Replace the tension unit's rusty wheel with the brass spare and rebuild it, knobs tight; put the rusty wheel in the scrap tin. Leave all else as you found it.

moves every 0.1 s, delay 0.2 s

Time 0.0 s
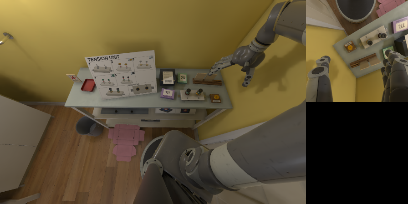C564 R604615347500600500416500554152t500408676i530590678m500590678r470590678e563522261

hold
Ri500503499r500503499
Ri500513494r500513494
Ri500521490r500521490
Ri500528482r500528482
Ri500521485r500521485
Ri500512490r500512490
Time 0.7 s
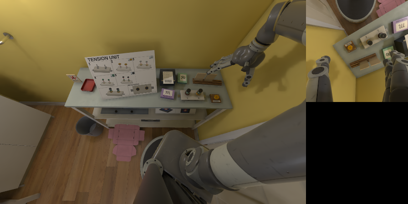C564 R604615347500600500416500554152t500408676i530606671m500590678r470606671e563522261

hold
Ri500508494r500508494
Rt500501500i500507494m500499500r500507494
R499500500t500509500m500491500
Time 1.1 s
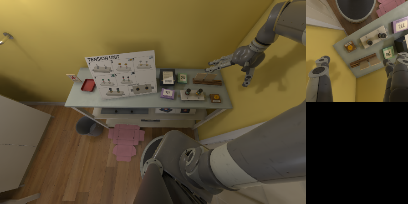C564 R604615347500600500416500554152t500407676i530619662m500590678r470619662e563522261

R497501500500499500500t500512500m500488500
R494502501500498500500t500511500m500489500
R492503501500497500500t500509499m500490499
R489504501500496500500t500508499m500489499
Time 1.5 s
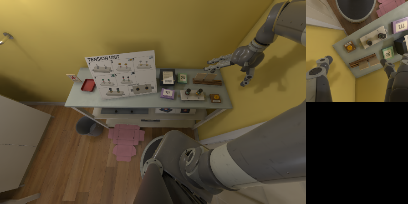C564 R603615348500600500415500552137t500418676i530625657m500579679r470625657e562521261

R486505502500495500500t500507500m500489500
R483506503500494500500t500507500m500488500
R481507503500493500500t500507500m500488500
R480508502500493500500t500507500m500488500
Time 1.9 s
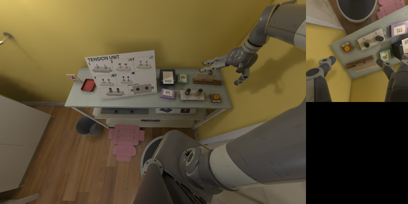C564 R597618349500600500411500546117t500426676i530625657m500566678r470625657e561521261

R479508502500493500500t500508500m500488500
R479508503500493500500t500508500m500488500
R480508503500493500500t500509500m500488495
R480508503500492501500t500510499m500488489
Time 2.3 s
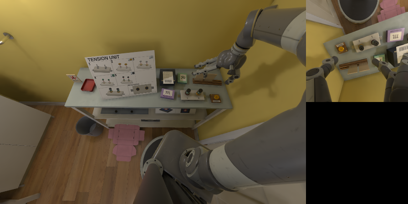C564 R588621350501600500407501536094t500434676i530625657m500551678r470625657e559521260

R480508502500492501500t500510499m500487483
R481509502500493500500t500510500m500489487
R482510503500494500500t500510500m500489492
R483511503500494500500t500512493m500497498
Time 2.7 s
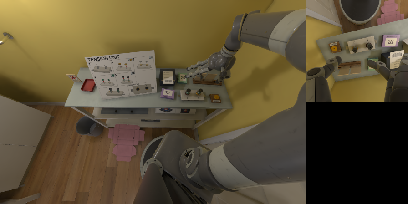C564 R579625351500600500403500525067t500444676i530625657m500535663r470625657e558521261

R485512502501493500500t500512489m500496499
R486512501501493501500t500512485m500497500
R487513501500494501500t500512487
R489514502500494500500t500510492m500498500
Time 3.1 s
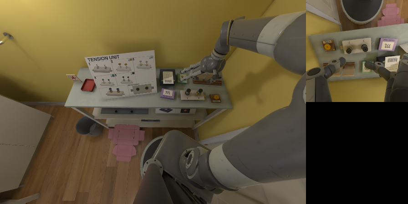C564 R572630352500600500401500515047t500459667i530625657m500529660r470625657e558521263

R491515502500494500500t500507496
R493515501500495500500t500498504i500498501m500493497r500498501
R494515500500495500500t500494503i500499500m500500499r500499500
R494514500501495500500t500502500i500500499m500501500r500500499
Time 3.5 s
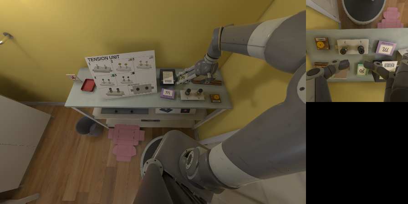C564 R568637352500600500400500507035t500468658i530624657m500526660r470624657e559522266

R495514500501495500500
R497514500500496500500
R498514501i500501500r500501500
R498513501500499500500i500500501r500500501
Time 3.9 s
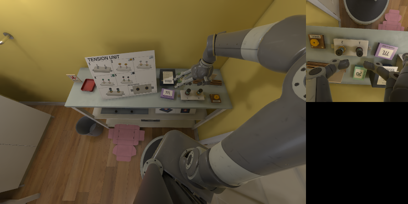C564 R566643353500600500400500499035t500469659i530624657m500527660r470624657e560523268

R499512500i500500501r500500501
R500509499
R500506500
R500503500
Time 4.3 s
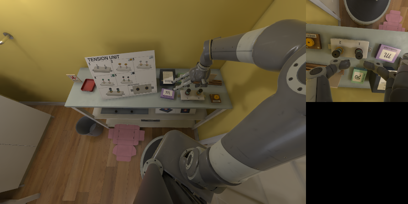C564 R565648353500600500400500498034t500470658i530625657m500527660r470625657e561524271

hold
Ri500501499r500501499
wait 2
R499503500
R498508499i500502498r500502498
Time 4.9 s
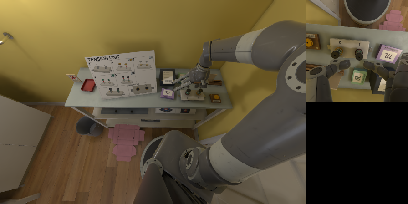C564 R565649353500600500400500498034t500470658i530623658m500527660r470623658e561524272

R497513500
R496516500
R497517500
R498517499
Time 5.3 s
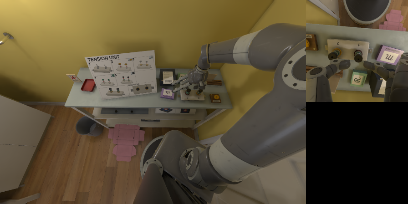C564 R564654353500600500400500498034t500470658i530623659m500527660r470623659e561526274

R499515499
R500512500
R500507500
hold
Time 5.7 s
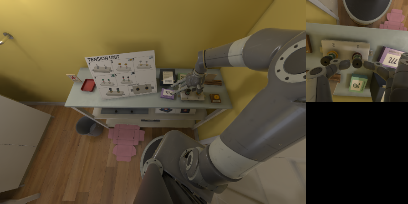C564 R564661353500600500400500498034t500470658i530623659m500527660r470623659e563527278

hold
Rt500505500i500502498m500495500r500502498
R500500500
hold
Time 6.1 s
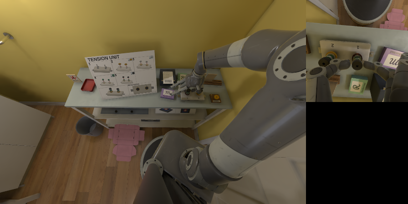C564 R564662353500600500400500498033t500471658i530623659m500527660r470623659e563527279

Rt500504500m500500501
Rt500498500m500499500
Rt500504497i500501499m500489495r500501499
Rt500510494i500497502m500480489r500497502
Rt500515492i500493505m500474485r500493505
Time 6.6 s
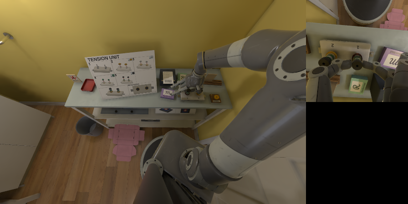C564 R564662353500600500400500498026t500474658i530622660m500523660r470622660e563527279

Ri500492506m500477487r500492506
R501499500500498500500t500515493i500494504m500475487r500494504
R501499500500492500500i500498501m500476487r500498501
R501499499500479500500t500514493i500501500r500501500
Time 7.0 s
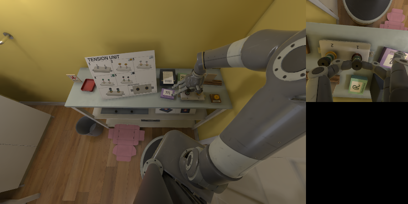C564 R563662353500600500400500497021t500476657i530609670m500521659r470609670e563528279

R501499499500466500500t500513493i500503498m500477488r500503498
R501499500500460501500t500512494i500503498m500478489r500503498
R501500501500459501500t500511494m500480490
R501500501501459500500i500498501r500498501
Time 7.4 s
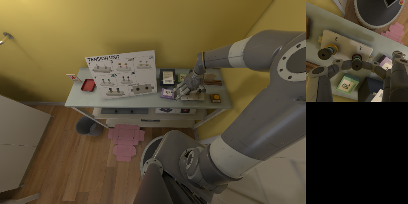C564 R564662352500600500411500454021t500477657i530608670m500521659r470608670e566528278

R501499501501464500500t500507497i500498501m500486494r500498501
R501499500500479500500t500502499i500499500m500495498r500499500
R501500501500493500500t500499500i500502499m500501500r500502499
Rt500498500m500501500
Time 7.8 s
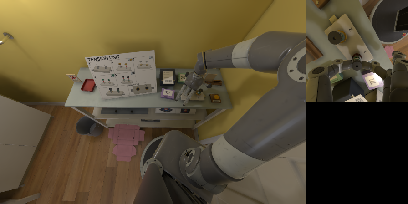C564 R564662352500600500443500418022t500476657i530606671m500521660r470606671e569528278

R500500500t500498500m500501500
hold
hold
Rm500499499
hold
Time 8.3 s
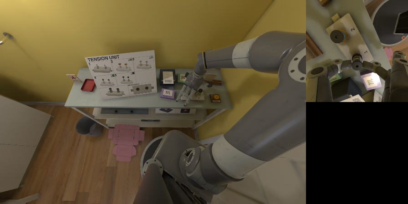C564 R564662353500600500444500417026t500474657i530608670m500524660r470608670e569528278

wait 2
R509500490
R514499481
R502499479
R486499486i500507495m500501500r500507495
R488500498i500511492r500511492
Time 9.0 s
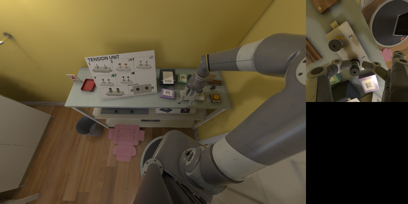C563 R566662347500600500444500417026t500474657i530608670m500523659r470608670e567526273

R494500509m500501501
R493500517
R488500519i500504497r500504497
R481501512t500504499
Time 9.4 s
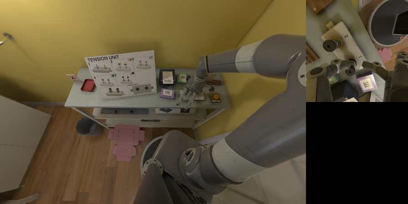C564 R564661348500600501443500418030t500471658i530617664m500524660r470617664e567527274

R479501503
R480501496t500506498
R484501493t500507498
R498500507t500507498
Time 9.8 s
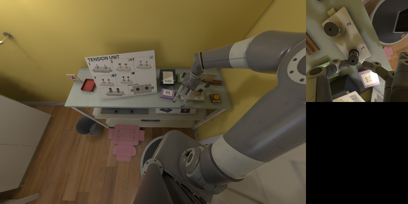C564 R557661351500600500444500417031t500470659i530620661m500524660r470620661e566527277

R512500523t500506498
R522501525t500502499
R522501514t500498501i500502498r500502498
R512499501t500497501i500503497r500503497
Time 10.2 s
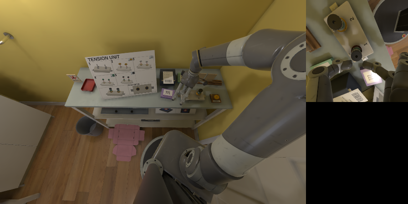C564 R560662358500600500444500417024t500477657i530620661m500524660r470620661e569530282

R504500492i500504497r500504497
R505500486m500496498
R509500485m500496498
R515500490m500494498
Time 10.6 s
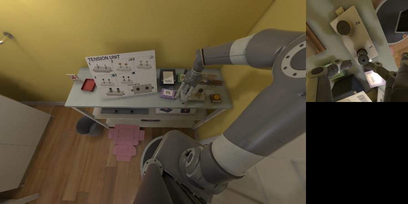C564 R563661356500600500444500417031t500474657i530624658m500528661r470624658e570530280

R516500497
R517500503m500492497
R515500504m500490497
R504500492m500489496
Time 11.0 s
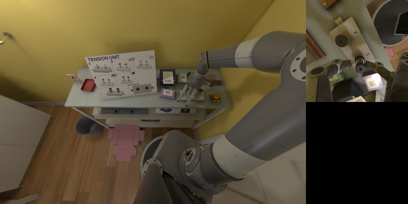C563 R569661354500600500444500417033t500474658i530622659m500530661r470622659e571529279

R490500477m500489496
R481499474m500495498
R480499483i500502498m500502501r500502498
R489500498i500503497m500505502r500503497
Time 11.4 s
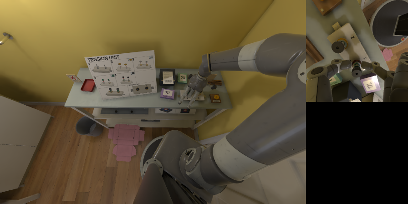C563 R566661347500600501444501417023t500473658i530622659m500519657r470622659e568526273

R494501509
R493501515
R488501517t500504499
R482501511m500501501
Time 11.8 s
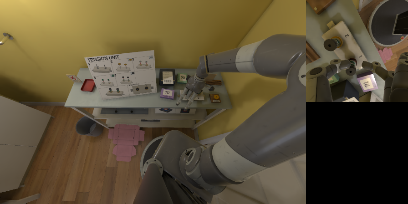C563 R564661348500600501443501418029t500471659i530622660m500523659r470622660e567526273

R479501503t500505499
R480501496t500507498
R484501494t500508498
R497501507e498503507
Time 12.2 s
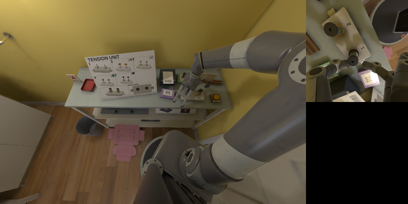C564 R557661352500600500444500417032t500470659i530622660m500524660r470622660e567528277

R512500523t500506498e505508516
R521500525t500502499
R522500514t500498500i500504496r500504496
R513500500t500497501
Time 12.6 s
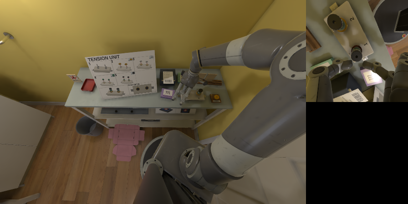C564 R560662358500600500444500417024t500477657i530622660m500524660r470622660e568530282

R504500492t500497501
R505500486m500496499
R509500485i500503497r500503497
R514500490t500499500m500495498
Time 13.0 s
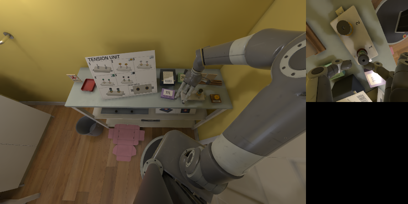C564 R563661356500600500444500417030t500474658i530622660m500528661r470622660e569529281

R517500497m500494497
R518500503i500503497m500492497r500503497
R516500504m500490497
R504501491m500488496
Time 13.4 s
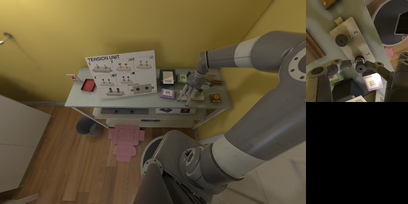C563 R569661354500600500444500417034t500474657i530621660m500531662r470621660e570529279

R490500477i500503497m500489496r500503497
R481499474m500494498
R480499483m500502501
R489501498i500503497m500505502r500503497
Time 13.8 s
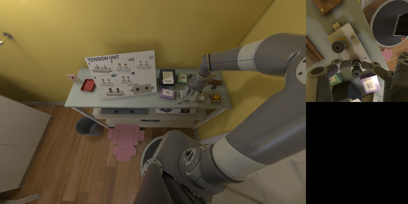C563 R566661347500600501444501417023t500473658i530620661m500519658r470620661e568526274

R494501508
R493501515t500504499i500503497r500503497
R490501517t500504499i500503497r500503497
R492500513t500505499i500503497r500503497
